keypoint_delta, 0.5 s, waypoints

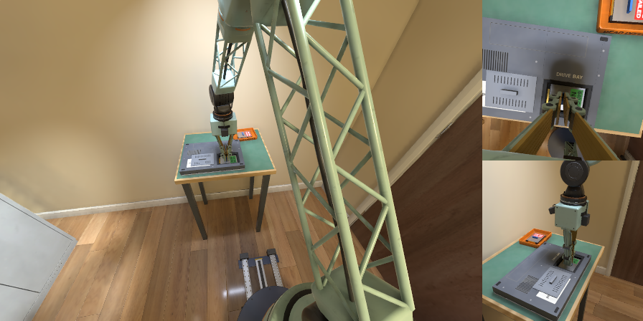R -82 582 676, 0 100 0, 99 0 14, 5. Camera 627, 0 67 74, 100 0 0

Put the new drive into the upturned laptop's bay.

R500500499481500499519500505
